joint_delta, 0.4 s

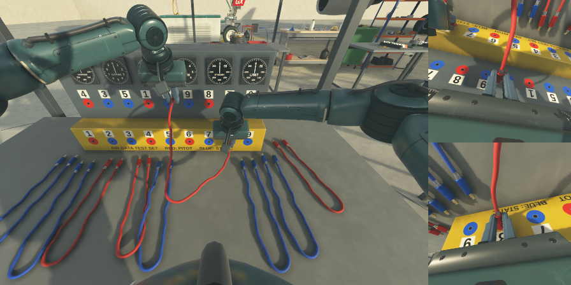R joints 97 17 -107 83 77 -69 71, 576 -54 57, 39 -2 -92, 1 100 -2, 14. L joints 105 29 -88 83 81 -86 54, 590 130 228, 43 -1 -90, 1 100 0, 14. Torso joints 356. Base. Head 0 40. Camera 111 -1 444, 77 0 -63, 0 -100 0

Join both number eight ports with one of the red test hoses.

R501509498520468516522486 L499499500497501500498486 B500500500 E500500
